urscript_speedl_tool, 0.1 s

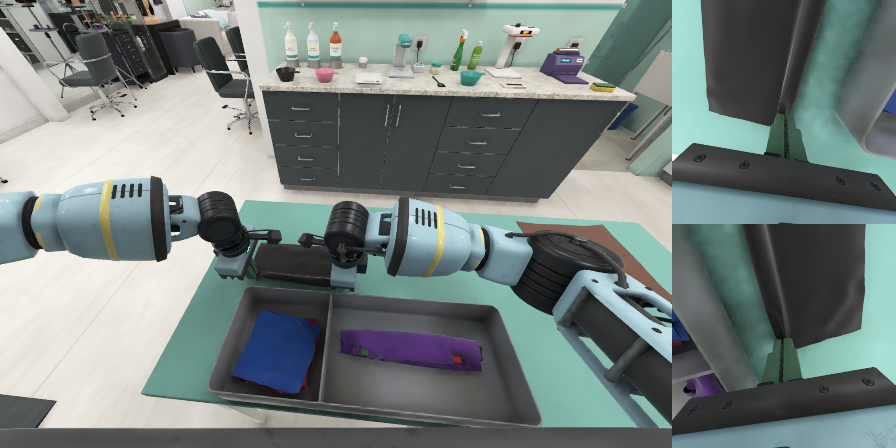R 19 505 299, 0 100 10, 11 -10 99, 2. L -207 505 323, 2 100 8, -10 8 -99, 2. Base. Head 0 46. Camera 1348, 0 72 70, 100 0 0

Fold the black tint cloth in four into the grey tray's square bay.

speedl(in_tool([0.000, 0.000, 0.000, 0.00, 0.00, 0.00]), a=5) # right
rq_move(227) # right
speedl(in_tool([0.003, 0.005, 0.007, 0.00, 0.00, 0.00]), a=5) # left
rq_move(235) # left
set_base([0.000, 0.000, 0.00])
set_head([0.00, 0.00])
